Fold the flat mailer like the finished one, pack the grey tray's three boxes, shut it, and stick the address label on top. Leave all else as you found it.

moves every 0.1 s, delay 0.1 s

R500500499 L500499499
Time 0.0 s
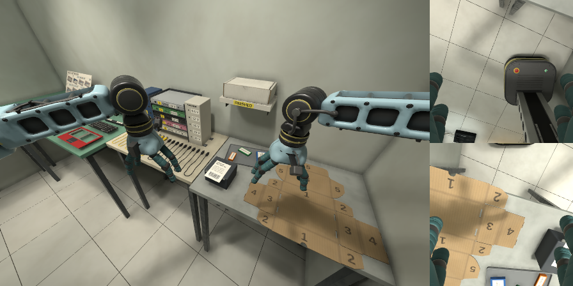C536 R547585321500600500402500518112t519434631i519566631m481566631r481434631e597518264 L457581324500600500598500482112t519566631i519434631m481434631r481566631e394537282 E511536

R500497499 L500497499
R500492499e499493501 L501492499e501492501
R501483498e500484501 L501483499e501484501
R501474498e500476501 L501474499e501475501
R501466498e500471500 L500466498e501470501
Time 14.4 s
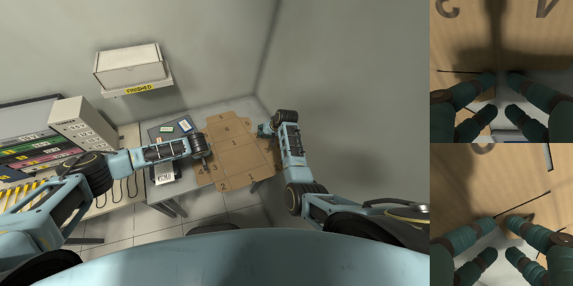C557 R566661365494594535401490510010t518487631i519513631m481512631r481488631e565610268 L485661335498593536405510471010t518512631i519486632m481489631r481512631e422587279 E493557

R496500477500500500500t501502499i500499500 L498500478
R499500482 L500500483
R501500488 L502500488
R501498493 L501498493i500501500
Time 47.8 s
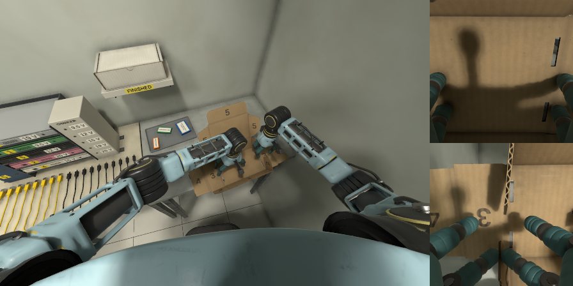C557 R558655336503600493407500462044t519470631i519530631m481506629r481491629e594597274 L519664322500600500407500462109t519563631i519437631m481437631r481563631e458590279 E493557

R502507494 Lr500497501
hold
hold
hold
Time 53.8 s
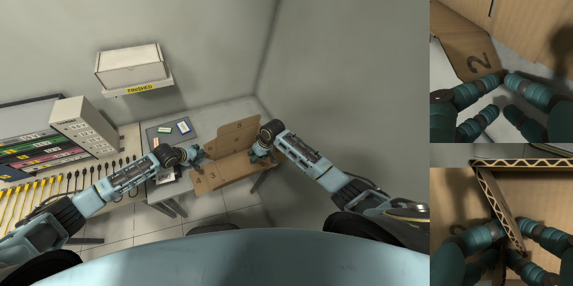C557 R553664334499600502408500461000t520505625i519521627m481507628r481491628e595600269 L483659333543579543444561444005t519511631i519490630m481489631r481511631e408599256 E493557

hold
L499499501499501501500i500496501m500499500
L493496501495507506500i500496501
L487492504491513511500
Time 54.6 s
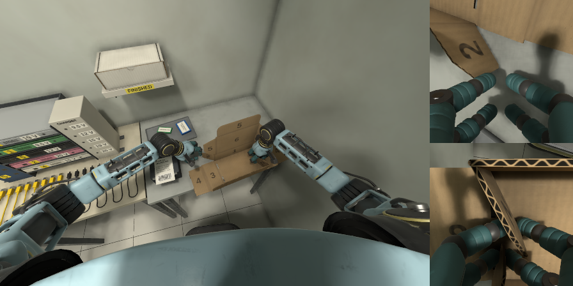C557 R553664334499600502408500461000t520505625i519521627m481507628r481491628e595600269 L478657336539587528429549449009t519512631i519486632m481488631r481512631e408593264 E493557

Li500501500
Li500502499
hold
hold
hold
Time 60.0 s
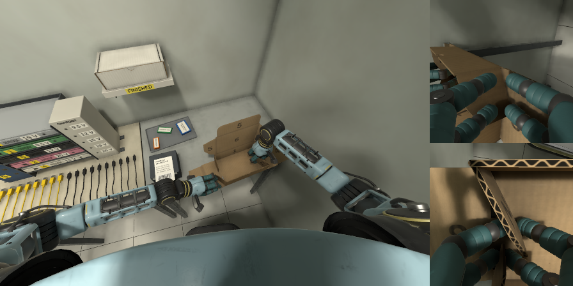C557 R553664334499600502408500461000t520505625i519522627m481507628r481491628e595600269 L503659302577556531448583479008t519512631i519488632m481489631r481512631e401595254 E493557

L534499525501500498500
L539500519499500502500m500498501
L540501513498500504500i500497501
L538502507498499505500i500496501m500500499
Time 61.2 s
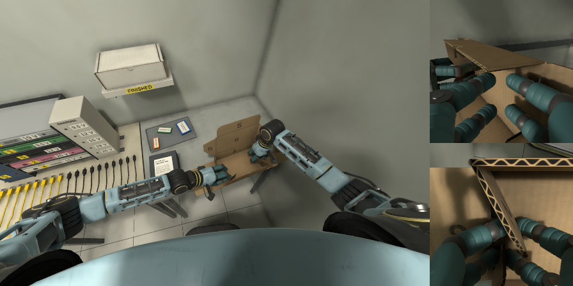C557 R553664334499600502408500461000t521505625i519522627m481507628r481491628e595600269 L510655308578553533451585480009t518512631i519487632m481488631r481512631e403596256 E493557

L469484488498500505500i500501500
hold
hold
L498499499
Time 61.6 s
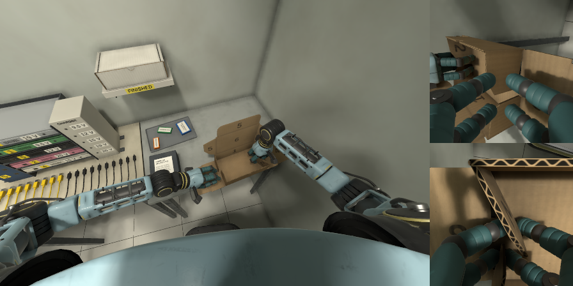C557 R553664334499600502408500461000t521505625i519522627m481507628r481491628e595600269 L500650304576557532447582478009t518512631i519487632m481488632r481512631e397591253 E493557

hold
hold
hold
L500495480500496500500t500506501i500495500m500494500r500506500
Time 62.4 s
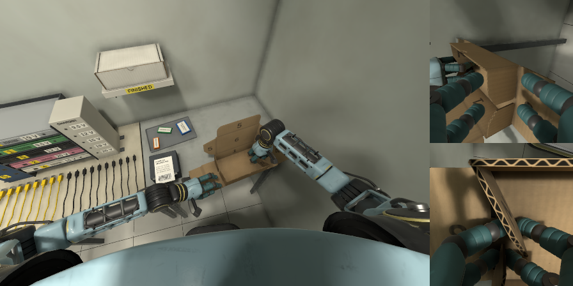C557 R553664334499600502408500461000t521505625i519522627m481507628r481491628e595600269 L500647290573556539451583473059t518539632i519464632m481464632r481536632e395596234 E493557

L496530459506488492500t500523499m500474499
L497551474507493490500
L498564484507497488500
L499569491508499488500t500502500
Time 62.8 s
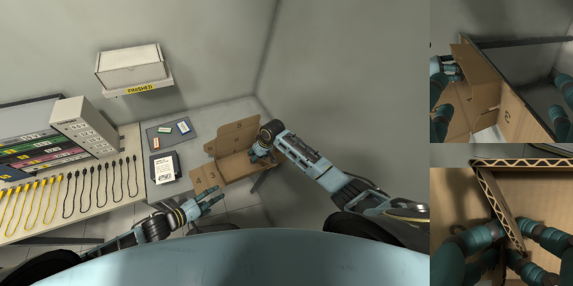C557 R553664334499600502408500461000t521505625i519522627m481507628r481491628e594600269 L499658280573546550461589474106t518561631i519439631m481439631r481561631e401600215 E493557

L501570496508499487500r500501500
L504566502510499486500
L507560506510500485500
L507550513510500485500
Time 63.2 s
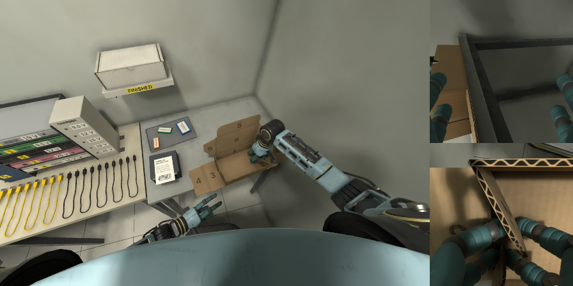C557 R553664334499600502408500461000t521505625i519522627m481507628r481491628e594600269 L500678280579529554476596483108t518562631i519438631m481438631r481562631e415608216 E493557

L506539519508500487500
L501524525505500492500
L497512527503500496500
L495504522
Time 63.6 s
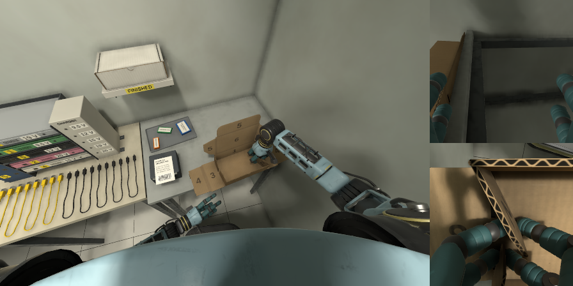C557 R553664334499600502408500461000t521505625i519522627m481507628r481491628e594600269 L501687286581516556487599491108t518562631i519438631m481438631r481562631e428614226 E493557

hold
hold
hold
hold
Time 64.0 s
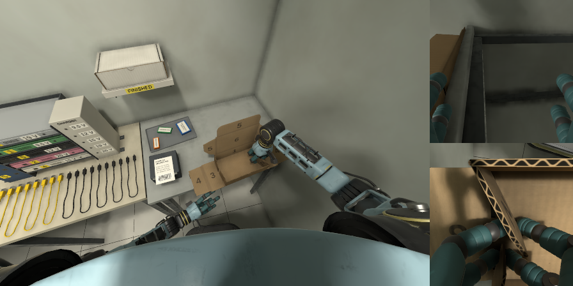C557 R553664334499600502408500461000t521505625i519522627m481507628r481491628e594600269 L500687290581515556487599492108t518562631i519438631m481438631r481562631e429614228 E493557

hold
L500489502499500501500t500494500i500506500m500505500r500494500
L500477502498500502500t500488500i500512500m500511500r500488500
L500466502497500504500t500488500m500511500r500488500
L501461502496500506500t500489500i500511500m500511500r500488500
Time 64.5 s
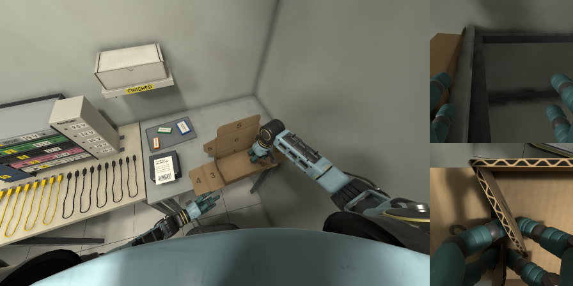C557 R553664334499600502408500461000t521505625i519522627m481507628r481491628e594600269 L500681290581519556484598489086t518551631i519448631m481448632r481552631e423613225 E493557

L502458501492500511500t500488500i500511500m500510500r500488500
L504458502488501517500t500488500i500511500m500510500r500488500
L506458503486503522500t500488500i500511500m500510500r500488500
L508460504484504524500t500490500i500511500m500510500r500489500
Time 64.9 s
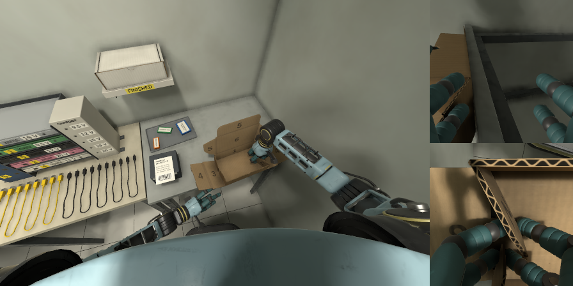C557 R553664334499600502408500461000t521505625i519522627m481507628r481491628e595600270 L500671291577535552471594480064t518539631i519459631m481460632r481540631e410607223 E493557

L509466504484506525500t500495500i500505500m500504500r500495500
L509471504484507526500t500497500i500505500m500503500r500495500
L508477505485511527500t500498500m500502500
L506482505486514527500t500494499i500509499m500507499r500491499
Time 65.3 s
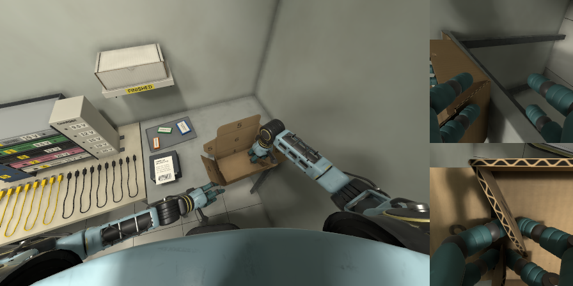C557 R553664334499600502408500461000t521505625i519522627m481507628r481491628e595600269 L503661292567562540447578468051t518533631i519465631m481471631r481534631e401600241 E493557

L506485506488519525500t500499500i500503500m500497500r500498500
L504487509490521522500m500494500
L499487517494518514500m500492500
L494485526498512504500i500499500m500492500r500502500
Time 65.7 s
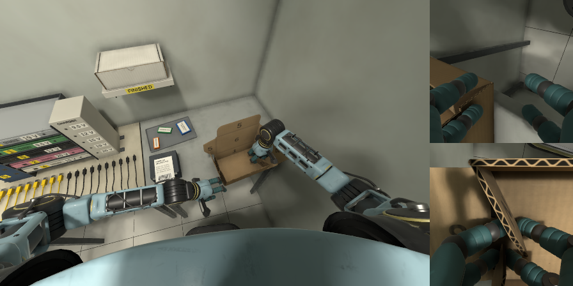C557 R553664334499600502408500461000t521505625i519522627m481507628r481491628e595600269 L503658294556580521425560473046t518531631i519469631m481471631r481531631e403592260 E493557

L490483533501505494500m500492500
L489482537504500486500
L490481537507494480500m500494501
L493482536508491478500
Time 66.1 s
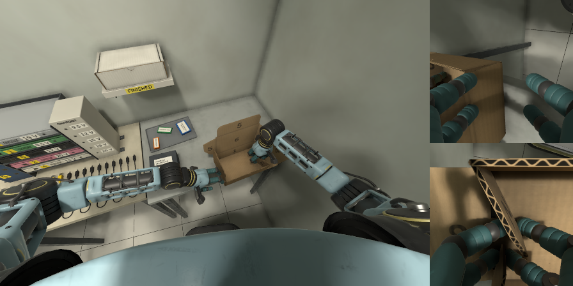C557 R553664334499600502408500461000t521505625i519522627m481507628r481491628e595600269 L501652303564574521430567477047t518532631i519468631m481467631r481532631e399587263 E493557

L501484530508492480500
L510488524506495484500
L518494519504497491500m500498500
L524499515501499498500
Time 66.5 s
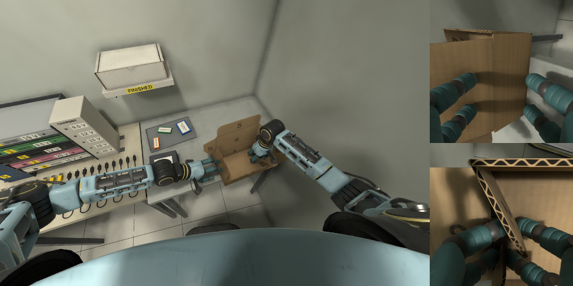C557 R553664334499600502408500461000t521505625i519522627m481507628r481491628e595600269 L502648312575559530445581477047t518532631i519468631m481466631r481532631e399587262 E493557

L524503512497500506500m500498500
L521506509494500514500m500499500
L516508507492500520500i500497500m500502500
L512509505491499523500m500503500
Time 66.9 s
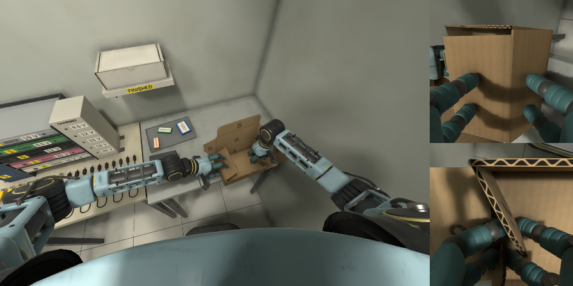C557 R553664334499600502408500461000t521505625i519522627m481507628r481491628e595600269 L508649315569567528438574474046t518532631i519470631m481465631r481532631e406589267 E493557

L509509504491499525500i500497501
L507509504490499525500
L506507503490500525500m500502500
L506506503490500525500
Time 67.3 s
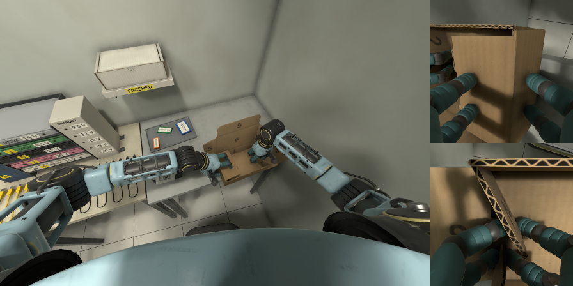C557 R553664334499600502408500461000t521505625i519522627m481507628r481491628e595600269 L510652316551584521423555468048t518532631i519467631m481467631r481532631e414589274 E493557

L506504502490500525500i500499500
L505502502490500526500
L505501502490500526500
L505500502490500525500i500501500
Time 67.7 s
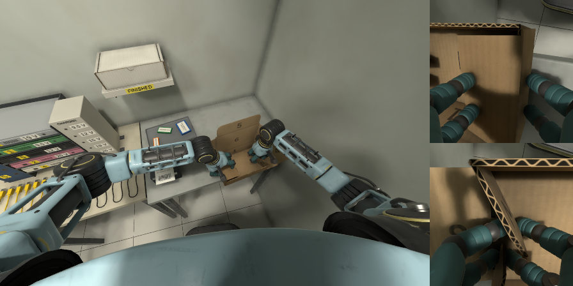C557 R553664334499600502408500461000t521505625i519522627m481507628r481491628e594600269 L511653316528595511412530463049t518532631i519466631m481468631r481532631e427586282 E493557

L504500502490500525500
L504500502491500523500
L503500501493500518500
Li500501499
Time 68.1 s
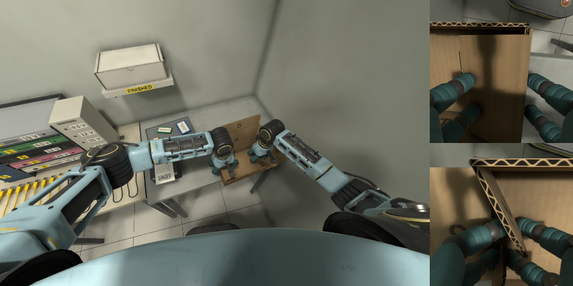C557 R553664334499600502408500461000t521505625i519522627m481507628r481491628e594600269 L512653316504600502408505462048t518532631i519467631m481469631r481532631e441583287 E493557

Lm500499500
hold
hold
Li500501500
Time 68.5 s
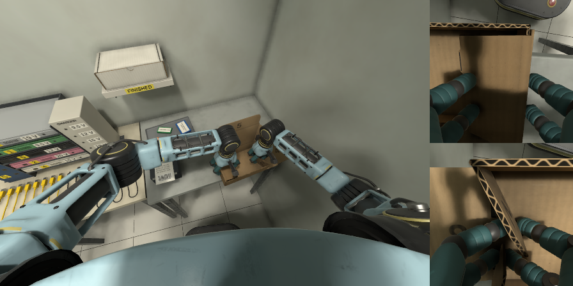C557 R553664334499600502408500461000t521505625i519522627m481507628r481491628e594600269 L512653316500600500408500462048t518532631i519468631m481468631r481532631e443582287 E493557

Lt500495500i500505500m500505500r500495500
L498503502501500500500
L496505504502501501500t500498500r500495500
L495508505503501501500t500501500i500504500m500505500r500501500
L494510506505500502500i500504501m500505500r500501500
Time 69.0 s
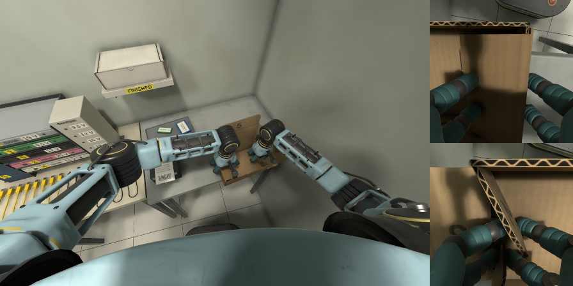C557 R553664334499600502408500461000t521505625i519522627m481507628r481491628e594600269 L511654317500600502407500462043t519530631i519471631m481471631r481530631e443582287 E493557

L493511506507500503500i500504501m500505500
L493510506510500504500t500493499i500507499m500507499r500491499
L493509505512500505500i500507498m500507498r500490498
L493508505514500506500t500492498i500508498m500507498r500489498
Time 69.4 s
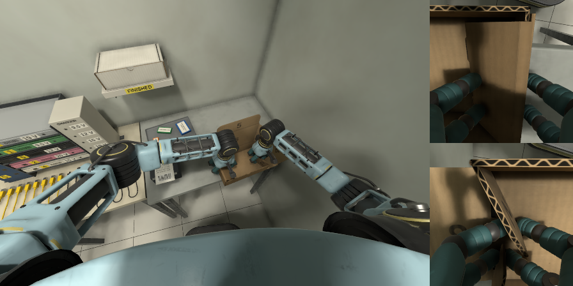C557 R553664334499600502408500461000t521505625i519522627m481507628r481491628e594600269 L509657319496599510407500462036t519526631i519474631m481477630r481525631e443583287 E493557

L493507505514500506500t500494498i500508498m500507498r500492498
L494505505513500506500t500496499m500505499
L494504505512500505500t500497500i500507499r500494499
L494502505511500504500t500496500i500509499m500506499r500492499e501497502
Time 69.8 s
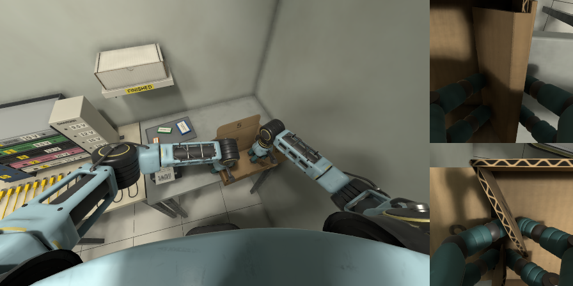C557 R553664334499600502408500461000t521505625i519522627m481507628r481491628e594600269 L507658320490597524407500462026t519521629i519479630m481482629r481520629e443583286 E493557

L494501504508500503500t500495499i500510498m500507498r500491498
L495500502506500502500t500494499i500511497m500508498r500490497
L495500500504500502500t500494499i500512497m500509498r500489497
L495500499504500502500t500494499i500514496m500510497
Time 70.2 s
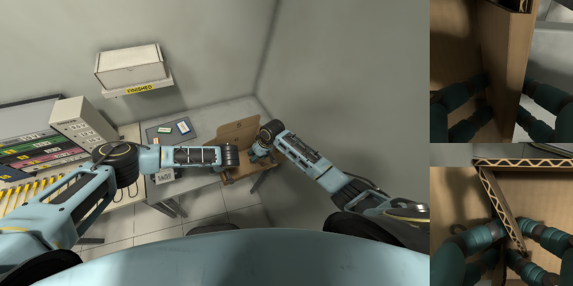C557 R553664334499600502408500461000t521506625i519522627m481507628r481491628e594600269 L506659321488594531407500462019t519517629i519481630m481485629r481516629e442583287 E493557

L496500499503500502500t500494498i500514495m500511496r500488496
L497500499503500502500t500494498i500516494m500513495r500487495
L497499499503500502500t500494498i500518493m500515494r500487494
L497498499503500502500t500493497i500519492m500516493r500486493
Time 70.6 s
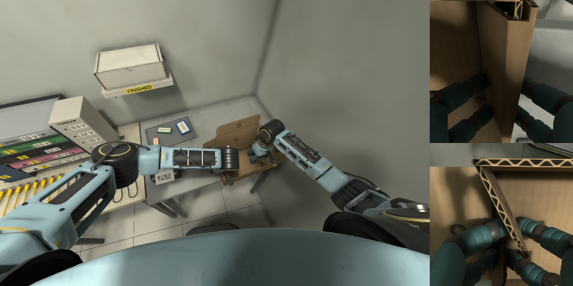C557 R553664334499600502408499461000t521506625i519522627m481507628r481492628e594600269 L505658321487593534407501462018t519516629i519481630m481485629r481515630e442583287 E493557

L497497499503500502500t500492497i500520492m500517492r500484493
L497496499503500502500i500521492m500518492r500483493
L498496499503500502500t500491497i500522491m500519491r500482492
L498496499503500502500t500491496i500524490m500520490r500482491
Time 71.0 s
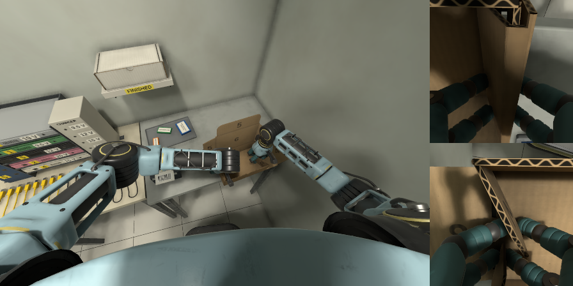C557 R553664334498600502408499461000t521506625i519522627m481507628r481492628e594600269 L505658321486592537407501463017t519515629i519481630m481486629r481514630e442583287 E493557

L498496499t500490496i500525489m500521489r500481490
Li500526488m500522488r500480489
Lt500489495m500522488r500479489
Lt500489496i500520490m500521489r500479489
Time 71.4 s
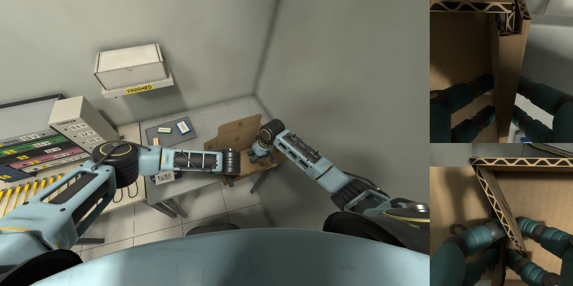C557 R553664334499600502408499461000t521506625i519522627m481507628r481491628e594600269 L505657321485591539407500462004t519512627i519491627m481491627r481511628e443582287 E493557

Lt500490496i500515493m500520489r500480489
Li500516492m500521488r500479488
Lt500489495i500517491m500522487r500478487
Li500518490m500523486r500477487
L500499500502500501500i500517491m500521488r500479488
L499499500508500503500t500493498i500511495m500516492r500484492
L499500500515500506500t500496499i500507497m500512494r500488494
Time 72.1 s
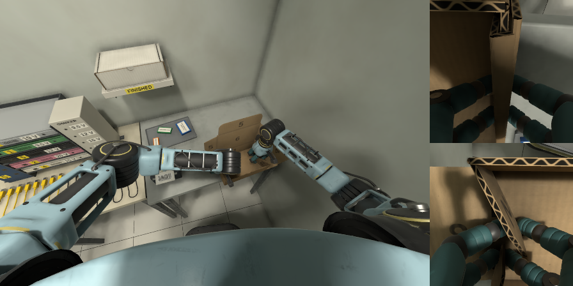C557 R553664334499600502408499461000t521506625i519522627m481507628r481491628e594600269 L505657321484591539407500462004t519511627i519491627m481491627r481510628e443582287 E493557

L499501501521500508500t500498500i500504499m500509496r500491496
L499501501524500509500t500500501i500502499m500507496r500493496
R500510498500500499500 L499502501524500510500t500501500i500501500r500495497
L499502501523500509500t500501500i500499500m500506497r500496498
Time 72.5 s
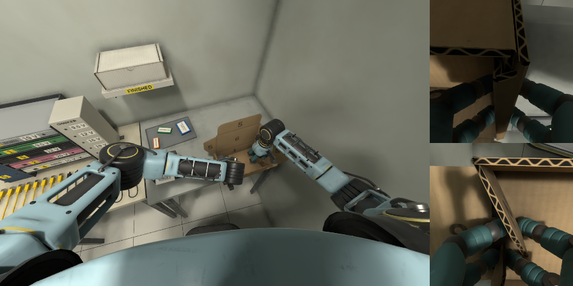C557 R553664334499600502408499462000t521506625i519522627m481507628r481491628e594600269 L505657321476578558407500462006t519512629i519490628m481489628r481511628e448584285 E493557

L500505501520500508500i500499501r500497499
L500506501517500506500i500499501m500505498r500498499
L500508500511500504500i500502499m500502499
L500509500i500502499
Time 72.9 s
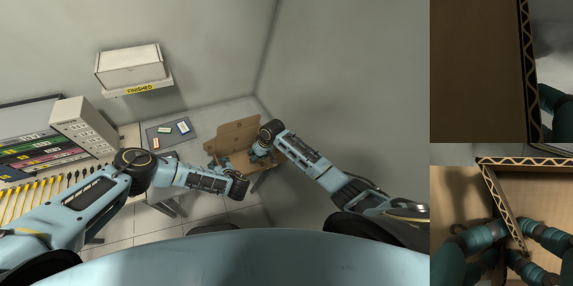C557 R553664334499600502408499462000t521506625i519523627m481507628r481492628e594600269 L504658322471565571407500462009t519513628i519488629m481489628r481512628e454587283 E493557

Rt502504498 L500510500t500497500i500505498m500505499r500493498e507503497
L500510500i500504499
Li500503500r500494499
Rt502504499i500497500m500498500r500502500
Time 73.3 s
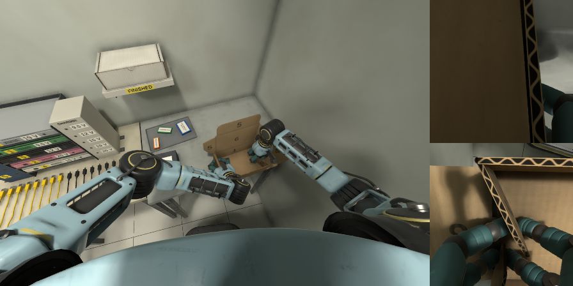C557 R553664334499600502408500462000t521506625i519523627m481507628r481491628e594600270 L505659323471563572408500462006t519513629i519490628m481490628r481512629e455587283 E493557

L499504500
L499502500
L499501500
Li500503499
